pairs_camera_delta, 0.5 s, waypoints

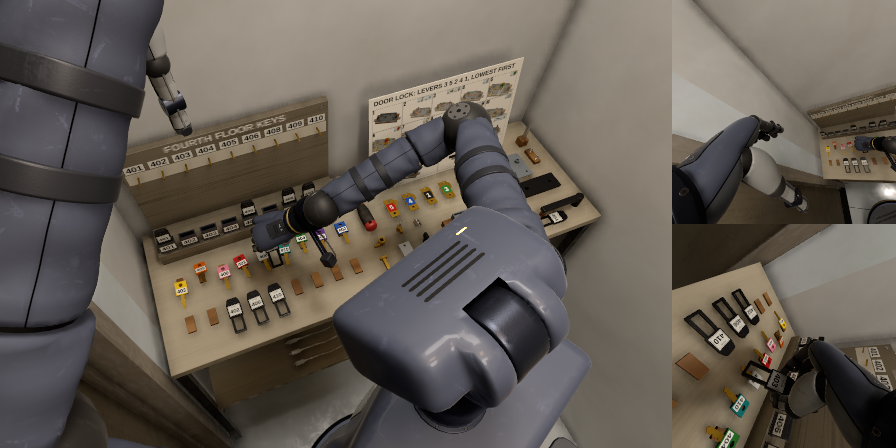R -154 42 1111, -18 12 98, -92 34 -21, 16, tips 15 25 124, 15 68 126, 6 44 63, -10 42 56, -22 41 51. L -177 -122 435, -1 55 84, 73 58 -37, 96, tips 15 12 123, 21 -106 124, 4 -106 125, -13 -107 122, -28 -104 102. Base. Camera 1061, 1 -55 -84

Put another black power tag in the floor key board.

R: position x=-126 y=-45 z=-26 rotation rx=+32.2 ry=-11.2 rz=+9.0 grip=-15 thumb thumb_x=+1 thumb_y=+14 thumb_z=-3 index index_x=+2 index_y=-14 index_z=-4 middle middle_x=+0 middle_y=+0 middle_z=+0 ring ring_x=+0 ring_y=-1 ring_z=+0 little little_x=+1 little_y=-1 little_z=+1 | L: position x=-1 y=+0 z=+0 rotation rx=+0.1 ry=+0.0 rz=+0.0 | base forward=+0 left=+0 turn_left=+0.0
